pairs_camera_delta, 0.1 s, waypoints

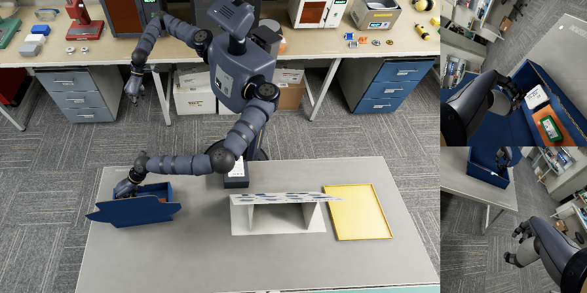R -414 -233 1365, 0 55 83, -41 76 -50, 25, tips 15 19 124, 15 75 126, 6 44 74, -10 40 66, -21 39 60. L -390 226 1147, 6 78 62, 99 -12 7, 14, tips 15 -33 124, 24 -63 125, 6 -61 125, -10 -43 56, -22 -42 51. Base. Camera 1186, 0 -56 -83

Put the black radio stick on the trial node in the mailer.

R: position x=+1 y=+0 z=-1 grip=-1 thumb thumb_x=+0 thumb_y=+0 thumb_z=+0 index index_x=+1 index_y=+0 index_z=+0 middle middle_x=+0 middle_y=+1 middle_z=-1 ring ring_x=+0 ring_y=+1 ring_z=-1 little little_x=-1 little_y=+0 little_z=-1 | L: position x=-4 y=+39 z=+49 rotation rx=-0.4 ry=-1.3 rz=-1.2 grip=-14 thumb thumb_x=+4 thumb_y=-29 thumb_z=-13 index index_x=-3 index_y=+17 index_z=-6 middle middle_x=-1 middle_y=+16 middle_z=-8 ring ring_x=+0 ring_y=+0 ring_z=+0 little little_x=+0 little_y=+0 little_z=+0 | base forward=+0 left=+0 turn_left=+0.0
